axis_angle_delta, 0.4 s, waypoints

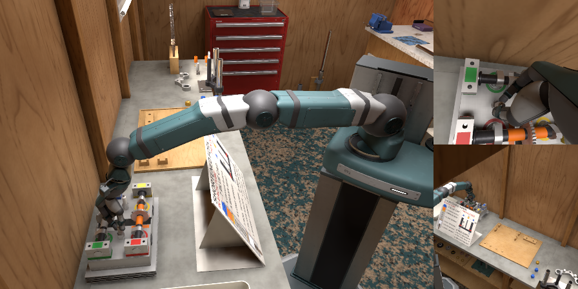R 575 -508 131, 9 44 -89, 15 -89 -43, 3, tips 16 34 124, 16 59 125, 7 45 63. Base. Camera 927 46 846, -68 -45 -58, -56 83 2

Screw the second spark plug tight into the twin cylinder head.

position: -0.3 0.1 -0.1; rotation: 0.23 -0.02 -0.97 52.7; gripper: 0.0; thumb: 0.3 1.5 -0.5; index: 0.3 -1.4 -0.6; middle: 0.0 0.0 0.0
base: 0.0 0.0 0.0
